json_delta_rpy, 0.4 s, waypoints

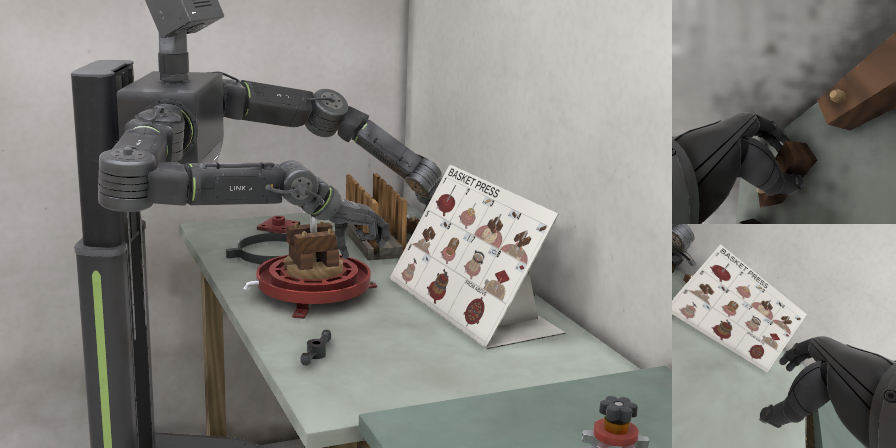R 491 -330 229, 20 19 -96, 89 38 26, 59, tips 12 4 105, 20 75 105, 6 75 106, -9 34 55, -18 33 50. L 615 419 28, -28 24 -93, -66 -76 0, 39, tips 12 -14 105, 20 -65 105, 5 -65 106, -9 -34 56, -18 -32 50. Base. Camera 625 -2110 847, -10 95 -31, 99 11 1

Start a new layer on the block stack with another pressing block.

{"right": {"position": {"x": 0.1, "y": -0.5, "z": -0.2}, "thumb": {"thumb_x": -0.1, "thumb_y": 0.1, "thumb_z": 0.0}, "index": {"index_x": 0.0, "index_y": -0.2, "index_z": 0.0}, "middle": {"middle_x": 0.0, "middle_y": 0.2, "middle_z": 0.0}, "ring": {"ring_x": -0.1, "ring_y": 0.0, "ring_z": -0.7}, "little": {"little_x": -0.5, "little_y": 0.1, "little_z": -0.5}}, "left": {"position": {"x": 0.0, "y": 0.2, "z": 0.1}, "grip": 0.13, "thumb": {"thumb_x": 0.1, "thumb_y": -11.3, "thumb_z": 0.1}, "index": {"index_x": 0.0, "index_y": 9.6, "index_z": 0.0}, "middle": {"middle_x": 0.0, "middle_y": 10.9, "middle_z": 0.0}, "ring": {"ring_x": -0.1, "ring_y": 0.0, "ring_z": -0.7}, "little": {"little_x": -0.4, "little_y": -0.1, "little_z": -0.8}}, "base": {"forward": 0.0, "left": -0.4, "turn_left": 0.0}}
